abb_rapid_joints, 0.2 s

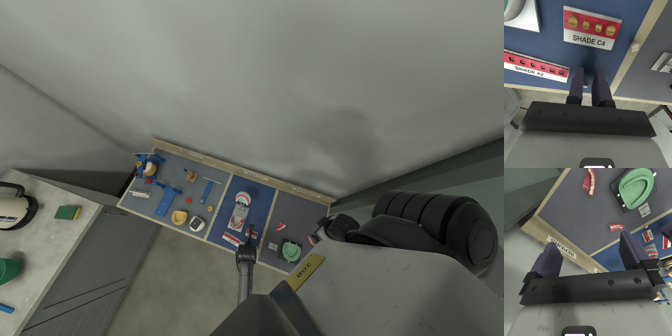R joints -65 10 0 140 4 -74 8, 20 -260 223, 0 0 -100, 0 100 0, 94. L joints -20 4 -40 88 -9 -66 -18, 156 24 24, 4 -6 -100, -86 -50 0, 17. Torso joints 688. Base. Camera 202 -36 961, 27 -23 -94, -65 -76 0
T_ROB_R: MoveAbsJ [-65.4,9.8,0.2,139.9,4.4,-74.2,7.6], vmax, fine, tool0;
T_ROB_R: g_MoveTo 94.0;
T_ROB_L: MoveAbsJ [-19.9,3.7,-39.7,87.7,-9.1,-66.3,-17.8], vmax, fine, tool0;
T_ROB_L: g_MoveTo 17.2;
Set_torso [688.3];
Set_base [0.0,0.0,0.0];

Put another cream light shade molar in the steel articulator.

T_ROB_L: MoveAbsJ [-20.3,3.4,-39.0,87.3,-9.4,-65.7,-16.6], vmax, fine, tool0;
Set_base [-0.1,0.0,0.0];
